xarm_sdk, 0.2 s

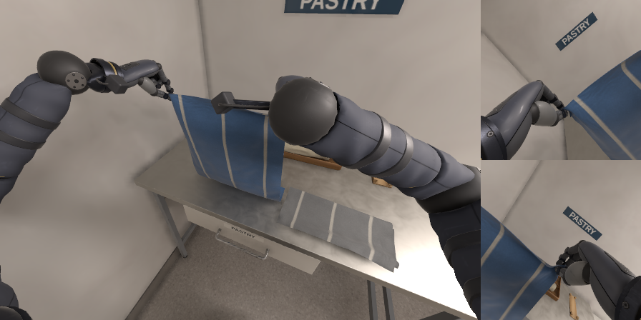R 537 2 1256, 58 0 -82, 82 -1 58, 0, tips 18 50 121, 21 64 124, 5 50 126, -12 54 121, -27 56 109. L 605 317 1253, 54 -20 -82, -77 29 -57, 0, tips 16 -43 124, 17 -51 126, 6 -45 63, -10 -43 56, -22 -42 51. Base. Head 11 40. Camera 134 17 1450, 75 15 -64, 20 -98 0
right.set_servo_cartesian([536.5, 1.7, 1256.3, 144.9, -0.3, 89.3])
right.set_gripper_position(0)
right.move_thumb(18.1, 50.4, 121.2)
right.move_index(21.0, 64.0, 124.0)
right.move_middle(5.1, 50.3, 125.7)
right.move_ring(-12.1, 54.1, 121.5)
right.move_little(-27.1, 55.8, 108.8)
left.set_servo_cartesian([604.6, 317.0, 1253.3, -145.0, 0.1, -110.3])
left.set_gripper_position(0)
left.move_thumb(15.7, -42.5, 124.3)
left.move_index(16.6, -51.4, 125.5)
left.move_middle(6.4, -45.1, 62.5)
left.move_ring(-10.2, -42.9, 56.1)
left.move_little(-21.9, -41.7, 51.1)
base.move(0.0, 0.0, 0.0)
head.move(11.4, 40.0)

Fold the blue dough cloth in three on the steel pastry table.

right.set_servo_cartesian([520.6, 6.1, 1241.4, 146.4, 0.1, 90.3])
right.move_thumb(18.4, 69.3, 110.5)
right.move_index(20.9, 54.9, 121.7)
right.move_middle(5.1, 41.4, 121.3)
right.move_little(-27.0, 55.8, 108.8)
left.set_servo_cartesian([588.2, 320.8, 1238.3, -146.4, -0.1, -110.3])
left.set_gripper_position(1)
left.move_thumb(19.3, -71.2, 109.2)
left.move_index(23.2, -21.7, 109.1)
left.move_middle(6.4, -44.8, 63.2)
left.move_ring(-10.5, -42.9, 55.7)
left.move_little(-21.5, -41.4, 51.3)
base.move(-0.1, 0.0, 0.0)
head.move(11.4, 40.1)
